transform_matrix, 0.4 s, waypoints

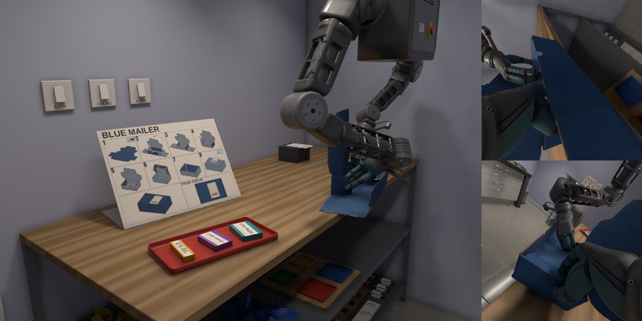R 117 -97 845, -2 12 -99, -18 98 12, 31, tips 15 27 124, 21 72 125, 4 74 125, -12 69 122. L 90 89 813, 70 33 -64, -36 93 9, 0, tips 14 -39 124, 23 -53 126, 4 -50 123, -12 -46 120. Base. Camera -396 1251 1194, 62 -75 -23, -77 -64 -2
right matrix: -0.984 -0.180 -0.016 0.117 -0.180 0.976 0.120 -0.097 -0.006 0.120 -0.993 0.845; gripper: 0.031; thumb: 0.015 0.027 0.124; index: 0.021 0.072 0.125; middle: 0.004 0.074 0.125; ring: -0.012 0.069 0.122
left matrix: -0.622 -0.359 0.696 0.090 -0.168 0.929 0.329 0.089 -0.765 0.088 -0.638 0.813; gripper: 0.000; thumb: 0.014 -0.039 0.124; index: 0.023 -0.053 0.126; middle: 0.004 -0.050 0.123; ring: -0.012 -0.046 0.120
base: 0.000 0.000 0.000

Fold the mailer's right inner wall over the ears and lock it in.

right matrix: -0.984 -0.177 0.028 0.117 -0.179 0.977 -0.119 -0.100 -0.006 -0.122 -0.992 0.825; gripper: 0.024; thumb: 0.016 0.032 0.123; index: 0.021 0.068 0.124; middle: 0.004 0.073 0.125; ring: -0.012 0.068 0.122
left matrix: -0.633 -0.356 0.687 0.090 -0.165 0.929 0.330 0.089 -0.756 0.095 -0.648 0.801; thumb: 0.016 -0.065 0.112; index: 0.020 -0.037 0.118; middle: 0.005 -0.045 0.121; ring: -0.011 -0.043 0.119
